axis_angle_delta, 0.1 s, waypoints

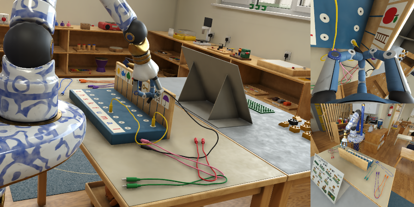R 538 18 893, 45 -2 -89, 77 -50 40, 1, tips 0 -7 130, 9 3 133, -9 4 133. Base. Camera -364 -764 1244, 73 62 -30, 67 -73 12

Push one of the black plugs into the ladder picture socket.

position: 2.7 3.4 -3.7; rotation: -0.78 -0.59 0.20 18.6; gripper: 0.0; thumb: 0.0 0.3 -0.2; index: -1.1 -0.5 -0.8; middle: 1.1 -0.4 -0.8
base: 0.0 0.1 0.0
